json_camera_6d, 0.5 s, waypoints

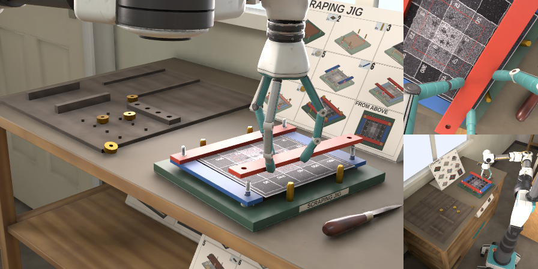R 131 36 1095, -1 93 36, 60 30 -74, 56, tips 0 -17 202, 36 23 201, -37 22 200. Base. Camera 508, 0 -93 -36
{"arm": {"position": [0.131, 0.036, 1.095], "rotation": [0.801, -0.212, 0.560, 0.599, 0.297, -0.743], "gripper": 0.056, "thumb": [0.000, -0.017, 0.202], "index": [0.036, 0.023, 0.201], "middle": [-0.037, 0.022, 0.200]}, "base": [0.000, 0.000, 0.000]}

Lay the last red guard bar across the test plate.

{"arm": {"position": [0.133, 0.040, 1.089], "rotation": [0.800, -0.218, 0.558, 0.599, 0.293, -0.745], "gripper": 0.041, "thumb": [0.000, 0.001, 0.196], "index": [0.034, 0.010, 0.199], "middle": [-0.035, 0.009, 0.199]}, "base": [0.000, 0.000, 0.000]}
